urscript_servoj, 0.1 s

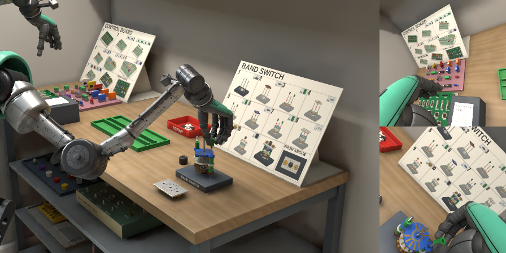R joints -13 53 80 88 59 -96 -23, 246 -726 980, 0 0 -100, 92 -40 0, 4, tips 15 38 124, 21 58 125, 4 57 125, -13 52 121, -28 53 109. L joints 121 13 -81 90 -105 95 -105, 506 -67 1127, 0 0 -100, -100 0 0, 96, tips 15 12 123, 21 -106 124, 4 -106 125, -13 -107 122, -28 -104 102. Torso joints 211. Base. Camera -1091 -1107 1525, 89 30 -34, 32 -95 1
servoj([-0.2271, 0.9184, 1.3958, 1.5418, 1.0255, -1.6808, -0.4031]) # right
rq_move(244) # right
set_thumb([0.015, 0.038, 0.124]) # right
set_index([0.021, 0.058, 0.125]) # right
set_middle([0.004, 0.057, 0.125]) # right
set_ring([-0.013, 0.052, 0.121]) # right
set_little([-0.028, 0.053, 0.109]) # right
servoj([2.1097, 0.2236, -1.4123, 1.5689, -1.8367, 1.6644, -1.8294]) # left
rq_move(0) # left
set_thumb([0.015, 0.012, 0.123]) # left
set_index([0.021, -0.106, 0.124]) # left
set_middle([0.004, -0.106, 0.125]) # left
set_ring([-0.013, -0.107, 0.122]) # left
set_little([-0.028, -0.104, 0.102]) # left
set_torso([0.211])
set_base([0.000, 0.000, 0.0000])

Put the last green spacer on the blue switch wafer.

servoj([-0.2270, 0.9186, 1.3957, 1.5403, 1.0253, -1.6798, -0.4041]) # right
rq_move(255) # right
set_thumb([0.015, 0.046, 0.122]) # right
set_index([0.021, 0.054, 0.124]) # right
set_middle([0.004, 0.053, 0.124]) # right
servoj([2.1100, 0.2226, -1.4124, 1.5682, -1.8367, 1.6646, -1.8292]) # left
set_base([0.000, 0.000, -0.0002])
